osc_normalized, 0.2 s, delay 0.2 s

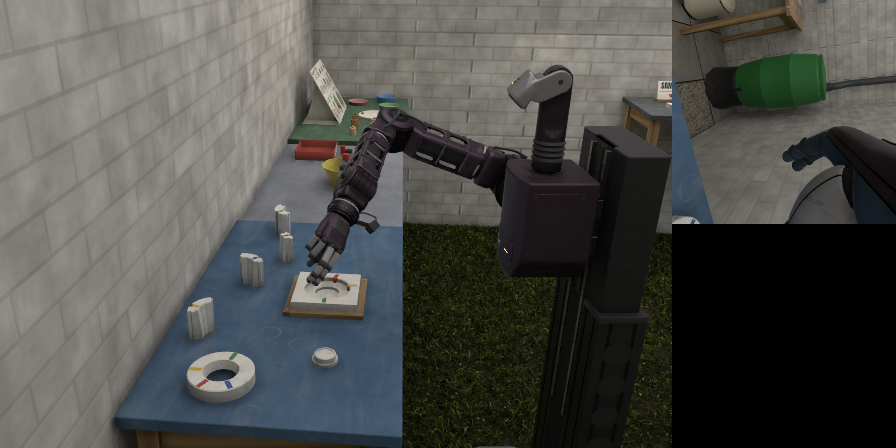R 539 175 239, 63 17 -76, -10 99 14, 81, tips 13 -11 103, 20 89 104, 5 90 105, -8 34 56, -18 32 50. Base. Camera 505 1299 807, -1 -92 -39, -100 1 0

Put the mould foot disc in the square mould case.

[-0.053, -0.084, -0.148, -0.055, 0.213, -0.100, -1.00, 0.000, 0.000, 0.000, 0.000, 0.000, 0.000, 0.000, 0.000, 0.000, 0.000, 0.000, 0.000, 0.000, 0.000, 0.000, 0.000, 0.000, 0.000]
